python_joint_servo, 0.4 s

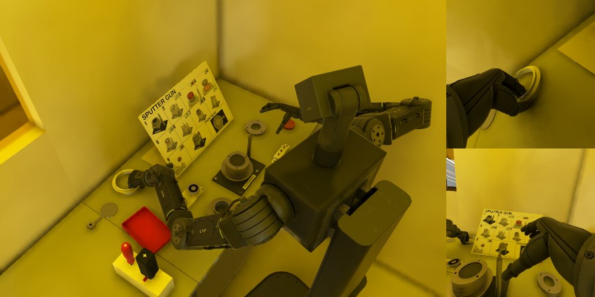R joints -37 74 9 127 -10 0 110, 431 -241 224, 33 69 -65, 89 0 45, 81, tips 13 -10 103, 18 89 104, 3 90 105, -11 90 102, -24 88 86. L joints 34 16 -35 61 -12 -53 61, 661 235 15, 21 9 -97, -89 -40 -23, 9, tips 13 -27 104, 20 -48 106, 5 -49 105, -8 -34 55, -18 -33 50. Torso joints 846. Base. Camera -237 588 1249, 50 -44 -75, -66 -75 0
right.servo_j([-0.646, 1.285, 0.155, 2.219, -0.174, 0.004, 1.927])
right.gripper.move(0.081)
right.move_thumb(0.013, -0.010, 0.103)
right.move_index(0.018, 0.089, 0.104)
right.move_middle(0.003, 0.090, 0.105)
right.move_ring(-0.011, 0.090, 0.102)
right.move_little(-0.024, 0.088, 0.086)
left.servo_j([0.589, 0.278, -0.603, 1.067, -0.214, -0.917, 1.073])
left.gripper.move(0.009)
left.move_thumb(0.013, -0.027, 0.104)
left.move_index(0.020, -0.048, 0.106)
left.move_middle(0.005, -0.049, 0.105)
left.move_ring(-0.008, -0.034, 0.055)
left.move_little(-0.018, -0.033, 0.050)
torso.move(0.846)
base.move(0.000, 0.000, 0.000)

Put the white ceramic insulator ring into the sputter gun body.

right.servo_j([-0.649, 1.285, 0.158, 2.220, -0.174, 0.004, 1.926])
left.servo_j([0.587, 0.295, -0.595, 1.136, -0.189, -0.970, 1.043])
left.gripper.move(0.000)
left.move_thumb(0.014, -0.042, 0.098)
left.move_index(0.018, -0.039, 0.103)
left.move_middle(0.005, -0.042, 0.101)
left.move_ring(-0.008, -0.034, 0.052)
left.move_little(-0.017, -0.034, 0.047)
